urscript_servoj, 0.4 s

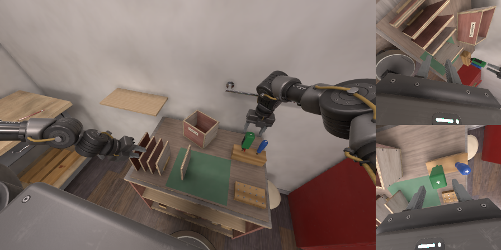R joints 96 1 -128 47 -64 29 -40, 673 -153 267, 1 1 -100, 2 -100 -1, 66. L joints 93 83 -125 137 -27 -24 -17, 386 339 259, 46 -37 -81, 51 -63 58, 35. Torso joints 909. Base. Camera 126 25 805, 66 21 -73, 30 -95 0
servoj([1.6734, 0.0204, -2.2357, 0.8162, -1.1112, 0.5135, -0.7045]) # right
rq_move(102) # right
servoj([1.6173, 1.4531, -2.1822, 2.3882, -0.4656, -0.4136, -0.2889]) # left
rq_move(173) # left
set_torso([0.909])
set_base([0.000, 0.000, 0.0000])

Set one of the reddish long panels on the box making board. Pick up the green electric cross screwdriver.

servoj([1.2050, 1.4655, -2.1733, 2.3459, 0.1388, -0.4384, -0.9794]) # left
set_base([0.000, 0.000, 0.0001])
